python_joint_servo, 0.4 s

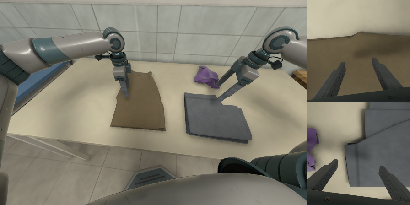R joints 96 87 -82 123 103 -87 -23, 443 -440 926, 13 22 -97, -86 50 -1, 108. L joints 97 21 -90 99 97 -91 -19, 583 41 898, 0 0 -100, 99 -13 0, 70. Torso joints 583. Base. Head -12 50. Camera 130 -18 1304, 63 -13 -77, -21 -98 0
right.servo_j([1.677, 1.525, -1.437, 2.153, 1.800, -1.525, -0.397])
right.gripper.move(0.108)
left.servo_j([1.691, 0.373, -1.575, 1.731, 1.688, -1.592, -0.339])
left.gripper.move(0.070)
torso.move(0.583)
base.move(0.000, 0.000, 0.000)
head.move(-0.211, 0.871)

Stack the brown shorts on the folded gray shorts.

right.servo_j([1.650, 1.709, -1.456, 2.124, 1.896, -1.497, -0.776])
left.servo_j([1.659, 0.427, -1.588, 1.693, 1.655, -1.580, -0.605])
